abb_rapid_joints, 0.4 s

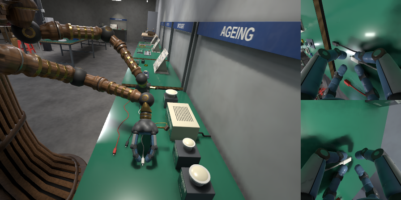R joints -59 63 98 94 73 71 -57, 611 -337 29, -20 -68 -70, -82 -27 50, 35, tips 0 -27 178, 28 0 179, 0 28 179, -28 1 178. L joints 25 93 -129 86 -120 82 4, 796 336 29, 29 64 -71, 44 -75 -50, 36, tips 0 27 178, 28 0 179, 0 -29 178, -28 0 178. Torso joints 293. Camera 468 -770 586, 29 83 -48, 95 -29 8
T_ROB_R: MoveAbsJ [-59.2,63.2,97.8,94.4,73.3,70.8,-56.8], vmax, fine, tool0;
T_ROB_R: g_MoveTo 35.4;
T_ROB_R: Set_thumb [0.0,-26.6,178.0];
T_ROB_R: Set_index [28.5,0.0,178.7];
T_ROB_R: Set_middle [0.0,28.4,178.7];
T_ROB_R: Set_ring [-27.6,0.8,178.2];
T_ROB_L: MoveAbsJ [25.4,92.9,-129.2,86.1,-120.3,81.8,4.0], vmax, fine, tool0;
T_ROB_L: g_MoveTo 35.7;
T_ROB_L: Set_thumb [0.0,26.8,178.3];
T_ROB_L: Set_index [28.2,0.0,178.6];
T_ROB_L: Set_middle [0.0,-28.5,178.4];
T_ROB_L: Set_ring [-28.1,-0.4,178.2];
Set_torso [293.5];

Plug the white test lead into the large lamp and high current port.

T_ROB_R: MoveAbsJ [-59.2,63.0,97.9,94.3,73.5,70.8,-56.7], vmax, fine, tool0;
T_ROB_R: g_MoveTo 11.0;
T_ROB_R: Set_thumb [0.0,-14.7,174.4];
T_ROB_R: Set_index [10.8,0.0,172.3];
T_ROB_R: Set_middle [0.0,10.7,172.2];
T_ROB_R: Set_ring [-11.2,0.2,172.7];
T_ROB_L: MoveAbsJ [25.2,92.6,-129.3,85.6,-120.4,81.6,3.9], vmax, fine, tool0;
T_ROB_L: g_MoveTo 8.5;
T_ROB_L: Set_thumb [0.0,13.5,173.6];
T_ROB_L: Set_index [9.6,0.0,172.0];
T_ROB_L: Set_middle [0.0,-11.4,171.8];
T_ROB_L: Set_ring [-10.8,0.0,171.5];
